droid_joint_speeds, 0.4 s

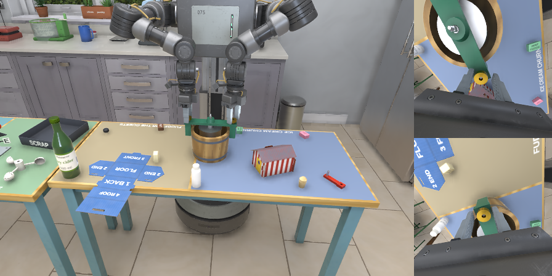R joints 95 9 -113 108 -67 -2 101, 447 -78 177, 0 0 -100, -100 7 0, 42. L joints 102 11 -125 115 -56 -2 -115, 436 114 178, 0 0 -100, -82 57 0, 41. Torso joints 852. Base. Camera 1457 125 702, -85 -10 -52, -12 99 1

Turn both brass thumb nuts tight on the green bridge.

[0.08, -0.03, -0.12, 0.02, 0.13, 0.02, -1.61, 0.62, -0.10, 0.06, 0.16, -0.02, -0.17, -0.02, 1.60, 0.63, 0.000, 0.000, 0.000, 0.000]
